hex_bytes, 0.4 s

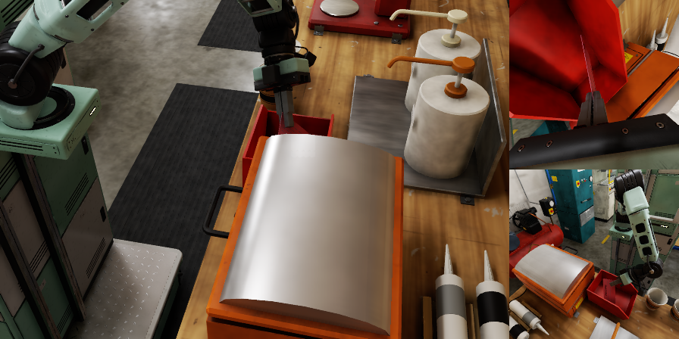R 71 724 922, 12 73 -68, 77 -50 -40, 1. Camera 862, 0 68 73, 100 -1 0

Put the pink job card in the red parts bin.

88B8008E3800800800FFF
